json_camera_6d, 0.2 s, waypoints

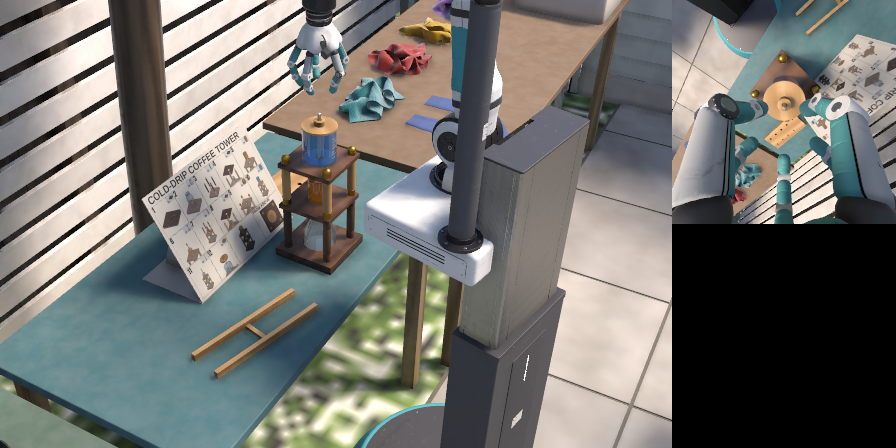R -39 -335 2055, -1 81 59, -72 -42 56, 69, tips 0 -43 147, 41 -13 147, 25 34 147, -25 34 147, -40 -13 146. Base. Camera 1438, 0 -81 -59
{"arm": {"position": [-0.039, -0.335, 2.055], "rotation": [-0.696, 0.422, -0.581, -0.718, -0.415, 0.559], "gripper": 0.069, "thumb": [0.000, -0.043, 0.147], "index": [0.041, -0.013, 0.147], "middle": [0.025, 0.034, 0.147], "ring": [-0.025, 0.034, 0.147], "little": [-0.040, -0.013, 0.146]}, "base": [0.000, 0.000, 0.000]}

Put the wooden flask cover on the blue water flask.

{"arm": {"position": [-0.038, -0.347, 2.047], "rotation": [-0.696, 0.421, -0.581, -0.718, -0.413, 0.561], "gripper": 0.070, "thumb": [0.000, -0.043, 0.147], "index": [0.040, -0.013, 0.147], "middle": [0.025, 0.034, 0.147], "ring": [-0.025, 0.034, 0.147], "little": [-0.040, -0.013, 0.146]}, "base": [0.000, 0.000, 0.000]}
